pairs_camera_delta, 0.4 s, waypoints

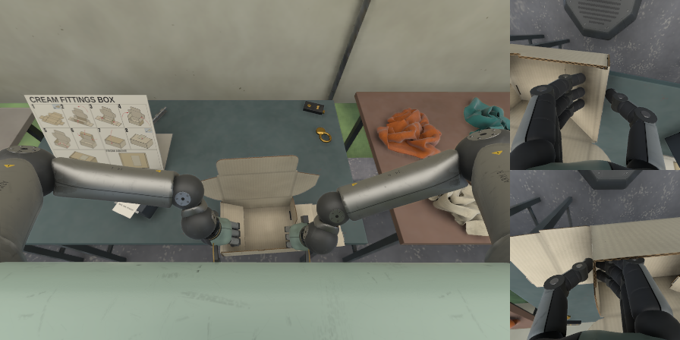R 139 219 751, -5 27 96, -100 4 -7, 0, tips 0 -9 144, 23 6 146, 0 6 146, -23 5 146. L -96 214 721, 13 42 90, -99 12 9, 30, tips 0 25 145, 23 -23 146, 0 -23 146, -23 -23 146. Base. Head 0 60. Camera 1612, 0 -50 -87

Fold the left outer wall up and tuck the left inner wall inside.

R: position x=+0 y=+0 z=+4 rotation rx=-3.4 ry=+0.4 rz=-0.1 grip=+1 thumb thumb_x=+0 thumb_y=+20 thumb_z=-11 index index_x=+0 index_y=-13 index_z=-6 middle middle_x=+0 middle_y=-14 middle_z=-7 ring ring_x=+0 ring_y=-6 ring_z=-3 | L: position x=+3 y=+20 z=+33 rotation rx=-1.1 ry=-12.1 rz=+6.6 grip=-1 thumb thumb_x=+0 thumb_y=+0 thumb_z=+0 index index_x=+0 index_y=+0 index_z=+0 middle middle_x=+0 middle_y=+0 middle_z=+0 ring ring_x=+0 ring_y=+0 ring_z=+0 | base forward=+0 left=+0 turn_left=+0.0
